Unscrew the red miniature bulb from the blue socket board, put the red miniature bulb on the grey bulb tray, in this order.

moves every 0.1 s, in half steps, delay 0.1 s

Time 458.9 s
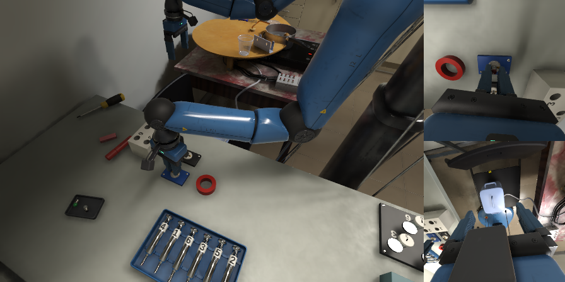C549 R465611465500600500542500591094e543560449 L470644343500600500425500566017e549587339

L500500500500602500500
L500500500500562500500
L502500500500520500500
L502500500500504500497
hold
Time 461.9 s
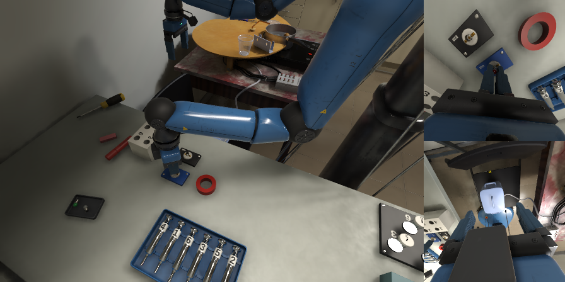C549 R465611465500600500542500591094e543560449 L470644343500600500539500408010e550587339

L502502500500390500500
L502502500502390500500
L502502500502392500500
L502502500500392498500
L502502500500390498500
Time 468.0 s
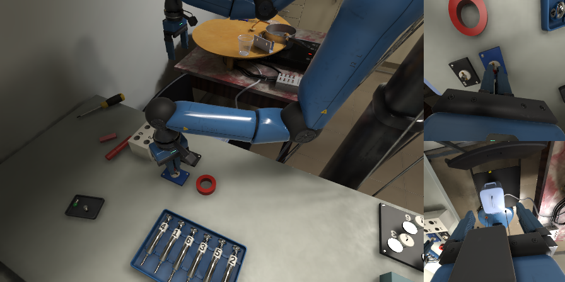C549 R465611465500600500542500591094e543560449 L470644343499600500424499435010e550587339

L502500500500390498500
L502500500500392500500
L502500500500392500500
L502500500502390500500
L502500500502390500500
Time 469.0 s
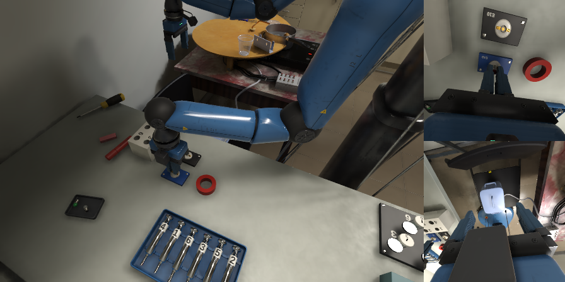C549 R465611465500600500542500591094e543560449 L470644343500600500594500467010e550587339

L502500500500390500500
L502500500500392500500
L502500500500392500500
L502500500500390500500
L502500500500390500500
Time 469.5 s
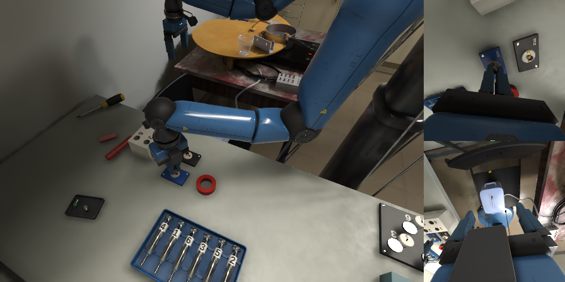C549 R465611465500600500542500591094e543560449 L470644343500600500576500565010e550587339

L500500500500398500507
L500500500500436500500
hold
hold
hold
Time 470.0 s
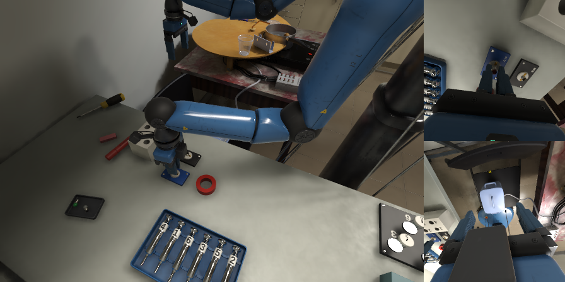C549 R465611465500600500542500591094e543560449 L470644343500600500526500597017e550587339

hold
L500500500500508500500
L500500502500546500500
L498498502500588500500
L497498504500606500500
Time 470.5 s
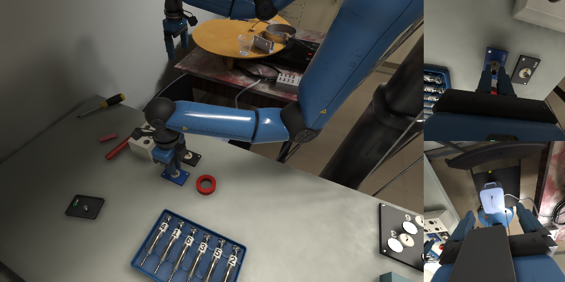C549 R465611465500600500542500591094e543560449 L470644343500600500549500587017e550587339

L499500504500608500500
L503500505500608500500
L505500505500610498494
L505498503500610498500
L504498501500602500500
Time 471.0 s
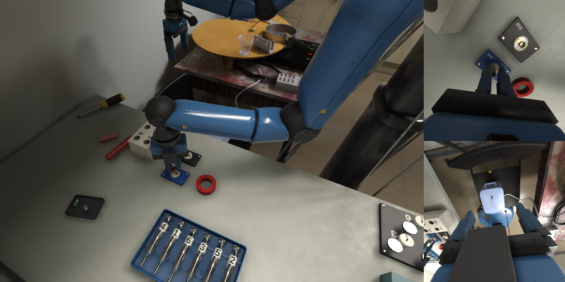C549 R465611465500600500542500591094e543560449 L470644345500600500600500501017e550587339

L504500501500562500500
L502500500500522500500
L502500500500504500497
hold
L502500500500498500497
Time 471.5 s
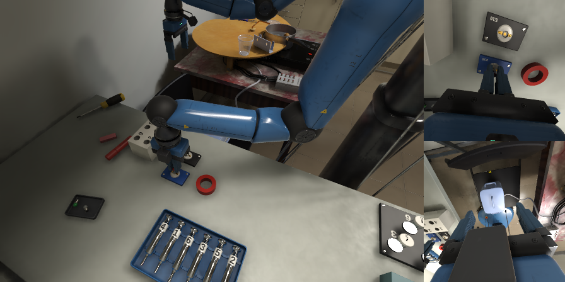C549 R465611465500600500542500591094e543560449 L470644345500600500593500463010e550587339

hold
hold
L498498502500454500500
L496498501500408500500
L494498501502392500500
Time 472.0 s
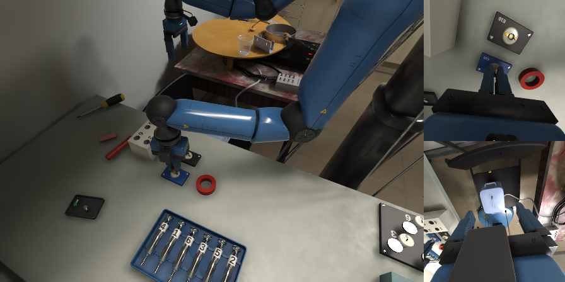C549 R465611465500600500542500591094e543560449 L470644345500600499599500487010e550587339

L494498499502390500500
L495496497500390500500
L497496495500392500500
L497496495500392500500
L497496495500398500500
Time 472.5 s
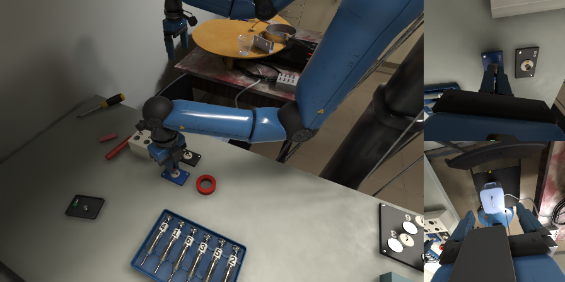C549 R465611465500600500542500591094e543560449 L468644344500600500561499579010e548587339

L499496496498436500500
L500498498498478500500
hold
hold
L500486500
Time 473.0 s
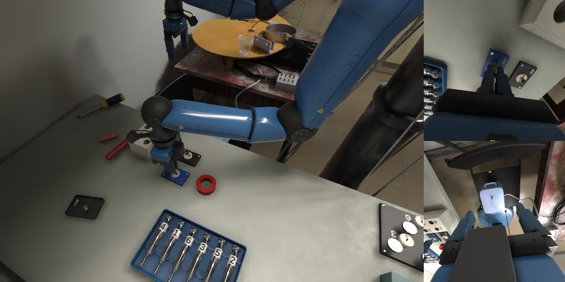C549 R465611465500600500542500591094e543560449 L468643344501600500526500596010e548587339

L498470500
L487456493
L468446485500500502500
L437452470501498506500
L409464458502498511500
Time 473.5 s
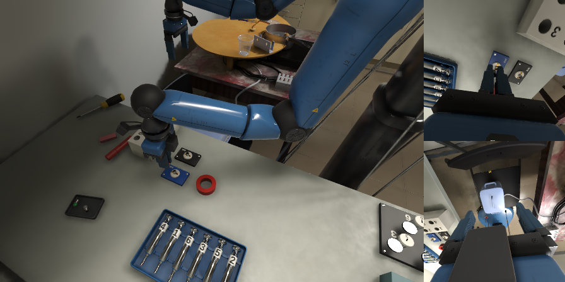C549 R465611465500600500542500591094e543560449 L463633341499600500526500596010e544586339

L390482450505496515500
L381496446504496519500
L379508444504494521500
L382518447505494524500
L397530454505496524500
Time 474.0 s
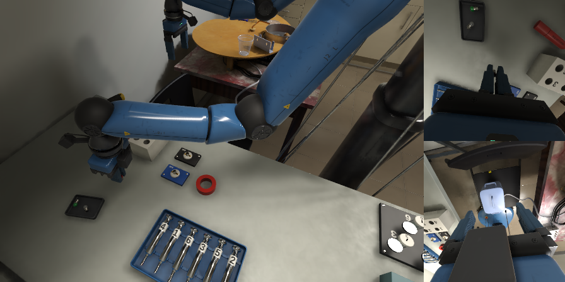C549 R465611465500600500542500591094e543560449 L435630328485599503523500597010e523579334

L416536462505496524500
L444532476504496519500
L470524488503496515500
L489514496
hold
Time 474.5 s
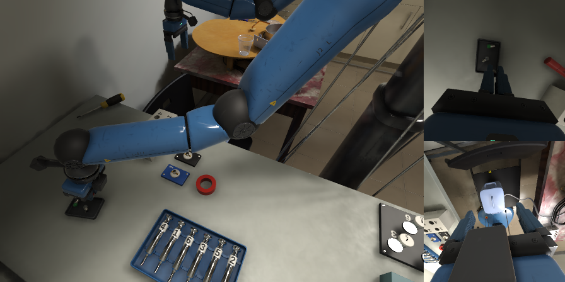C549 R465611465500600500542500591094e543560449 L415639319467594507519499598010e512573329

hold
L502500500500500502500
hold
L500500500
L498502502
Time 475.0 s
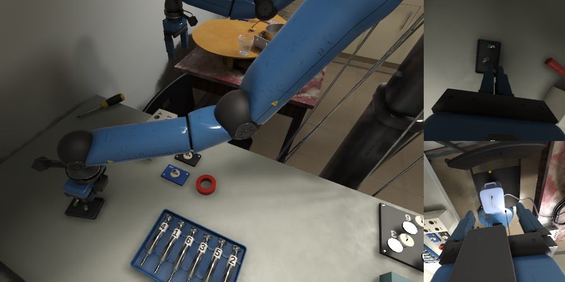C549 R465611465500600500542500591094e543560449 L415639319466594507519500598010e513573329

L487510501
L479520504500502500500
L481530504500504500500
L489534502500504500500
L496526499500504500500
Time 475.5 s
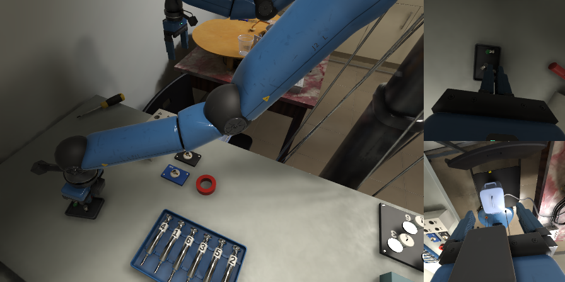C549 R465611465500600500542500591094e543560449 L411645320467594507521500598010e507570329

L498516500
hold
L502500500
hold
hold
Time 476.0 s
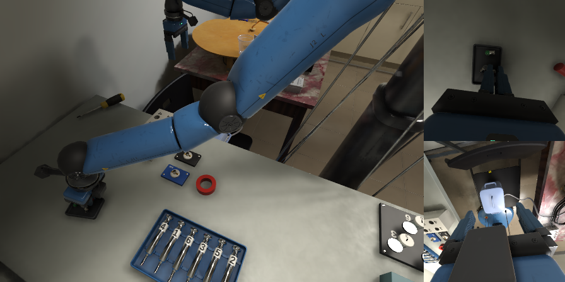C549 R465611465500600500542500591094e543560449 L410648320467594508522500598010e505568328

L500500500500500500507
hold
hold
hold
L500498500
L502480500
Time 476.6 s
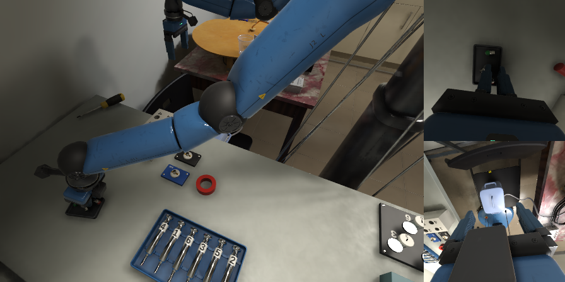C549 R465611465500600500542500591094e543560449 L410648320467594508522500598017e505568328

L506458501
L522434503
L538418504
L544430505
L540452504
